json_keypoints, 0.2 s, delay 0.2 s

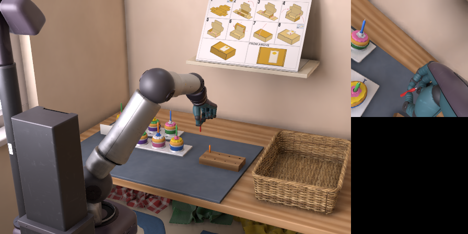R 633 -74 121, 1 0 -100, 100 6 1, 0, tips 17 36 106, 19 54 108, 6 43 68, -10 41 61, -21 40 55. Camera -892 -821 830, 81 46 -37, 49 -87 -2
{"arm": {"points": [631.6, -74.7, 241.3, 623.3, -75.0, 121.2, 643.3, -73.8, 121.5], "thumb": [17.1, 36.3, 106.3], "index": [18.8, 53.8, 108.0], "middle": [6.1, 43.4, 68.1], "ring": [-9.7, 41.1, 61.0], "little": [-21.5, 40.4, 55.3]}}

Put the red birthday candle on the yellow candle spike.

{"arm": {"points": [668.1, 39.4, 247.4, 662.5, 39.4, 127.1, 682.9, 40.6, 127.9], "thumb": [17.3, 38.7, 105.3], "index": [18.8, 51.6, 106.9], "middle": [6.0, 43.4, 68.0], "ring": [-9.7, 41.1, 60.9], "little": [-21.2, 40.5, 55.3]}}
